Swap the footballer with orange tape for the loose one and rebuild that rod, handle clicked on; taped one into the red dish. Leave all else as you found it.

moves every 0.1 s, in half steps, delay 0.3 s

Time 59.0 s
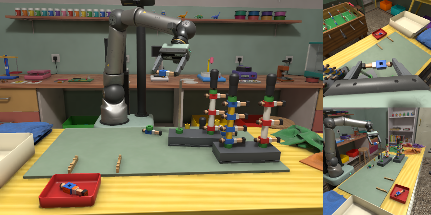C515 R505529475465566433412500547088e450478562

R533506488493472499500
R516522493497486500500
R506524497
R500514500
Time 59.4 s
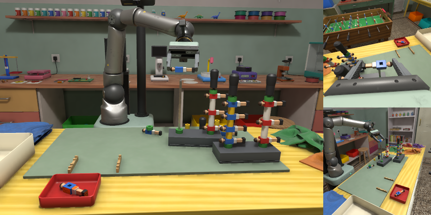C515 R519526470491558419401500511088e449477565

hold
hold
hold
hold
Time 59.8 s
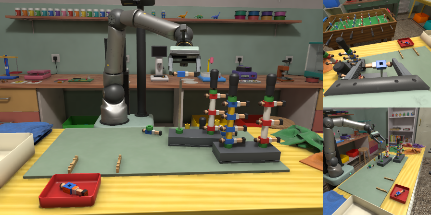C515 R520529470494557418400500507088e449477565

R499510499
R499520499
R500526500
R500532500
R500550500
R500570500
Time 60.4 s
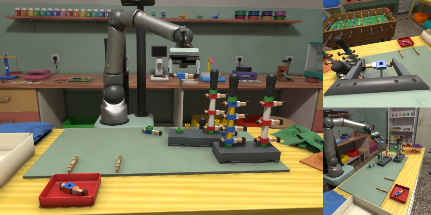C515 R520532469494558418400500507088e449478564

R500582500
R500586500
R501586501
R500588500
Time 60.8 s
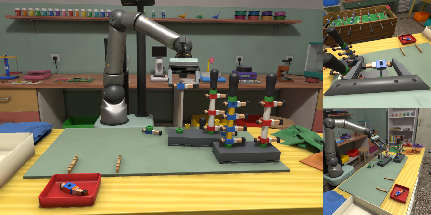C515 R520540470494557418400500507088e451478561

R500588500
R500584500
R500570500
R499552501
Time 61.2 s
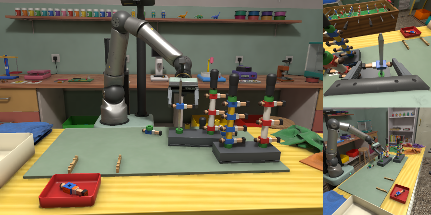C515 R520562469494557418400500507088e456481553

R499532501
R500520500
hold
R500502500
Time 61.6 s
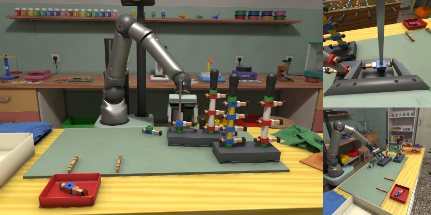C515 R520578470494557418400500507088e461485545

hold
hold
R500500500500500500515
hold
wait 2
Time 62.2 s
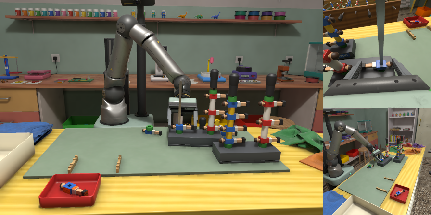C515 R520580470494557418400500507088e462486544

R500498506
R501494521
R504490535
R504488544
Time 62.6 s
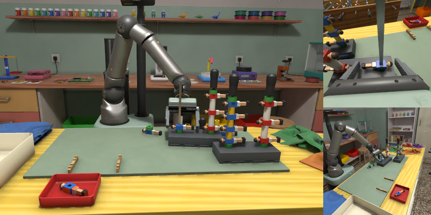C515 R520580470494557418400500507103e462486544

R507488555500500500460
R513488568500500500460
R522490579500500500460
R525488585500500500472
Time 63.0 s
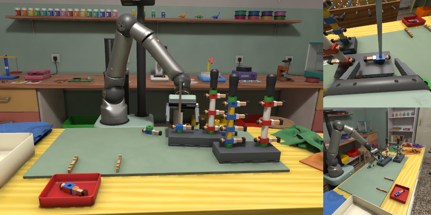C515 R521578478494557418400500507103e461484548

R526492587
R525498582
R522514571
R515534552
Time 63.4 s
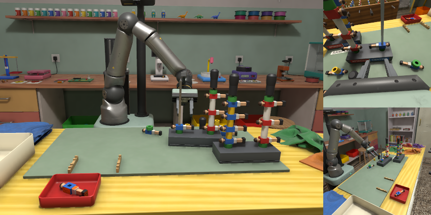C515 R526575496495557418400500506042e462482555

R510546530
R504540513
R500528503e519512479
hold
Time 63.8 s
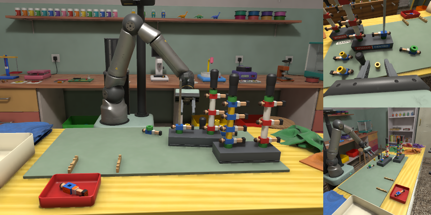C515 R530579509495557418400500507042e467483556

hold
hold
hold
R500508492
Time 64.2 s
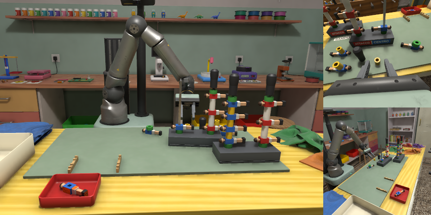C515 R530585511495557418400500507042e471486552

R500516483
R499526473
R496532467
R497530475
R500520489
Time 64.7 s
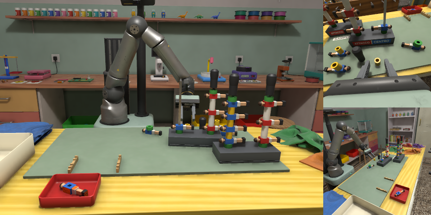C515 R530587509495557418400500507042e472487551

R501510496
hold
hold
R500500500500500500460
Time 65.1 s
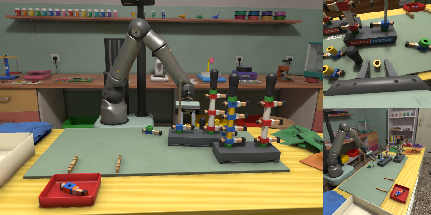C515 R530593504495557418400500507042e475490547

R500500500500500500460
R500500500500500500460
hold
R500496500
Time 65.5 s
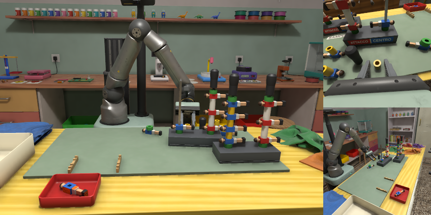C515 R530593504495557418400500507024e476490546

R500482500
R500462500
R500432500
R500408500
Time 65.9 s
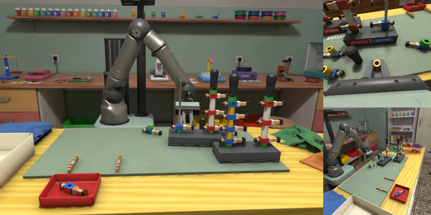C515 R530593504495557418400500507019e475490546

R500396500
R500396500
R499396499
R500396497
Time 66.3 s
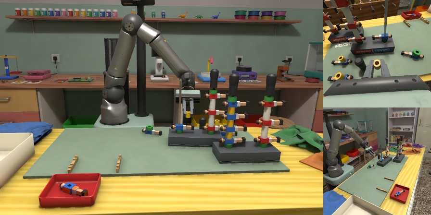C515 R530576504495557418400500507019e467484554

R496396490
R490398479
R483406463
R478416449
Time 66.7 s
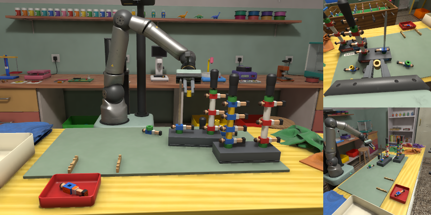C515 R530553503495557418400500507019e455478565

R471428433
R467440423
R464454415
R467470415
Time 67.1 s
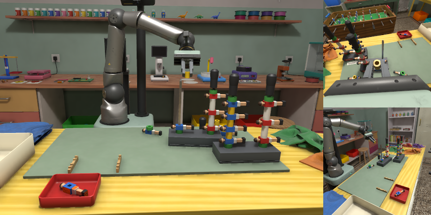C515 R525532494494558418400500507019e448476573

R478492426
R491510445
R497524469
R499532487
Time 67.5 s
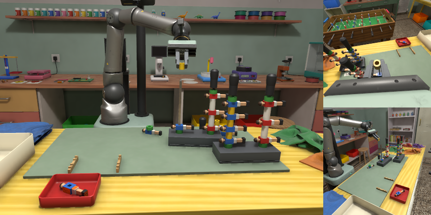C515 R518524476494558418400500507019e446476572

R500520497
hold
hold
hold
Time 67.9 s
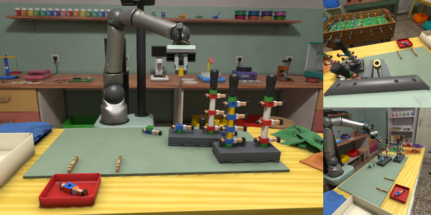C515 R517529470494557418400500507019e447477568

R501510501
R501522501
R500532500
R500540500
R500558500
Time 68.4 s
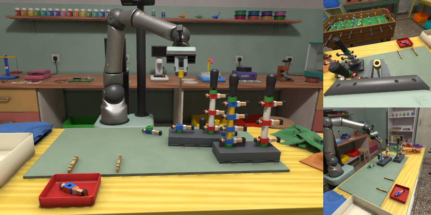C515 R517531470494557418400500507019e448477567

R500578500
R500592500
R500596500
R499594501
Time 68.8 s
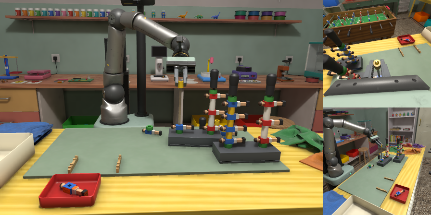C515 R517542470494557418400500507019e449477565

R499592501
R500578500
R501562501
R500542500
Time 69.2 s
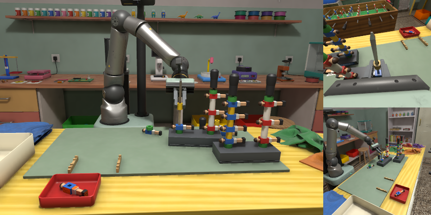C515 R517563470494557418400500507019e454480557

R500524500
R500510500
hold
hold
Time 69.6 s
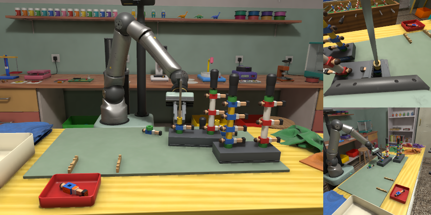C515 R517574470495557418400500507019e459483549

hold
R500500500500500500524
hold
hold
hold
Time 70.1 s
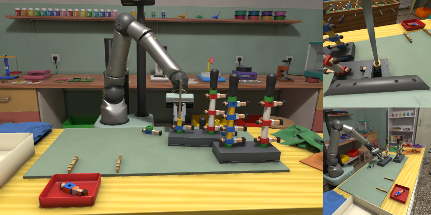C515 R517576470494557418400500507019e460483549

R500496511
R501492527
R504490541500500500540
R507488544500500500540
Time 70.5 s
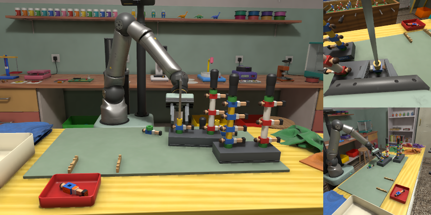C515 R517576470494557418400500507043e460483549

R524490547500500500540
R552496553500502500522
R574500556
R584500557
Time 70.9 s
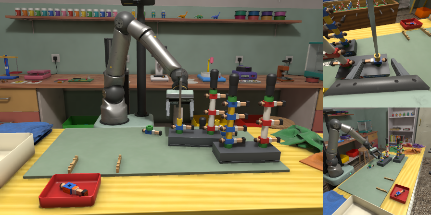C515 R519573479495557418400500507083e458481553

R587502560
R590504560
R590504560
R590504560e565538487
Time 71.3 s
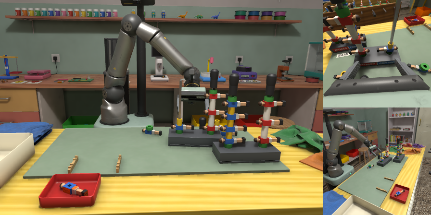C515 R535573491494557418400500508103e466484552

R584508557500500500500
R576518552
R558528539
R531536520
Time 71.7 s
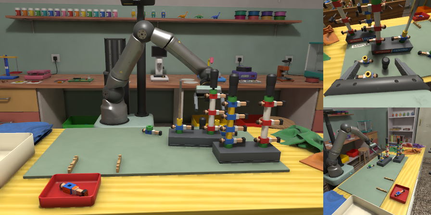C515 R555574505494557418400500508103e480492549

R511528506
R503512503
hold
hold
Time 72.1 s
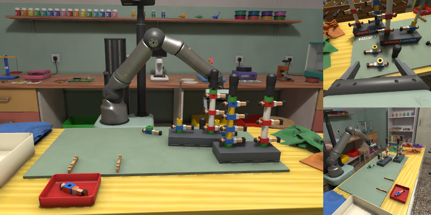C515 R566580512493557418400500508103e492500549

hold
hold
R500514492
R499528482
R497542475
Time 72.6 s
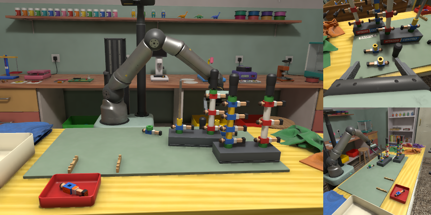C515 R566581512494557418400500508103e493500548

R497550472
R499544476
R497530486
R499514493
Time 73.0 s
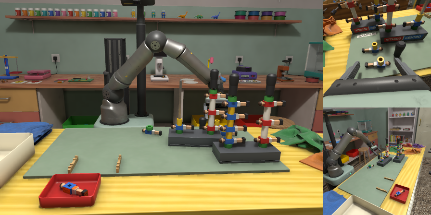C515 R566586509494557418400500508103e495503546

hold
hold
hold
R500500500500498500460
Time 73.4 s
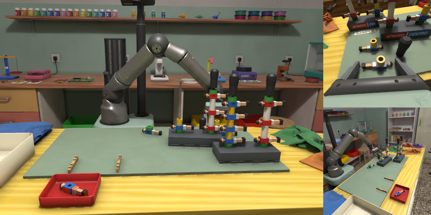C515 R565594505494557418400500508103e497506544

R500500500500500500460
R500500500500500500460
R501500501500500500490
R500490500500500500490
R500474500500500500490
R500448500
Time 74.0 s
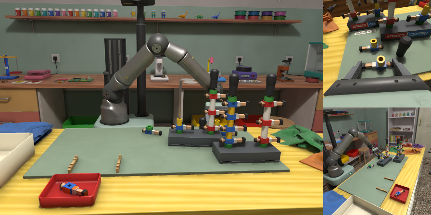C515 R565594505494557418400500507088e497506544

R500420500
R500402500
R500398500e462466512
R500398500
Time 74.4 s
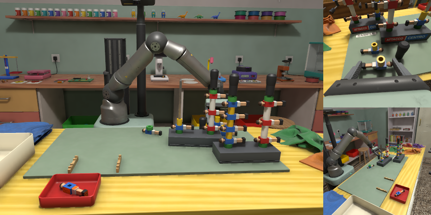C515 R565587505494557418400500507088e495503545

R499396499
R494396497
R489400491
R475406483
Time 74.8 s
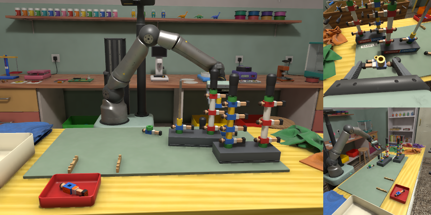C515 R565568505494557418400500507088e486495549

R456412473
R441428463
R428446455
R421460448
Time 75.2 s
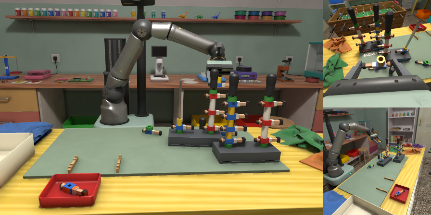C515 R562543503494557418400500507088e478489553

R417472447
R414478447
R414478447
R419478445
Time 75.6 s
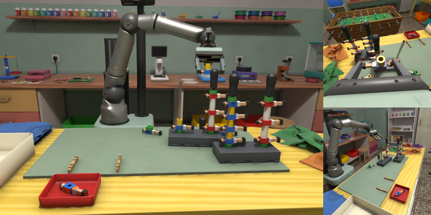C515 R547530493494557418400500507088e463481558

R427482443
R444492443
R471508447
R490522462
